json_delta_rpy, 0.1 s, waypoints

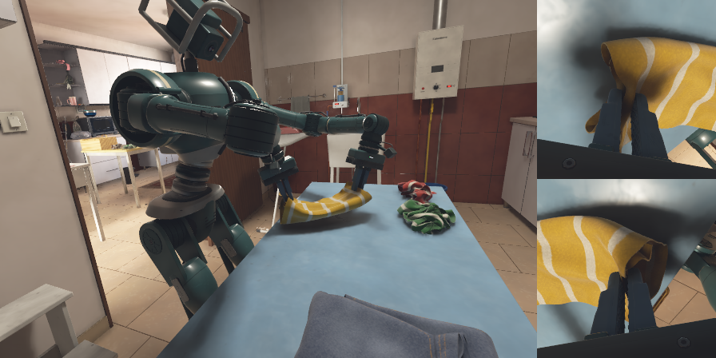R 295 46 898, 22 19 -96, -77 -57 -29, 6. L 487 185 899, -24 -18 -95, -76 -57 30, 11. Base. Camera 573 -694 1172, -40 88 -25, 91 40 -8

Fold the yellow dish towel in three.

{"right": {"position": {"x": 5.9, "y": -6.4, "z": 0.1}, "rotation": {"roll": 1.3, "pitch": -1.6, "yaw": 9.9}, "grip": 0.00}, "left": {"position": {"x": -21.1, "y": 24.9, "z": -1.8}, "rotation": {"roll": -1.7, "pitch": 1.9, "yaw": 9.7}, "grip": 0.06}, "base": {"forward": 0.0, "left": 0.2, "turn_left": 0.0}}
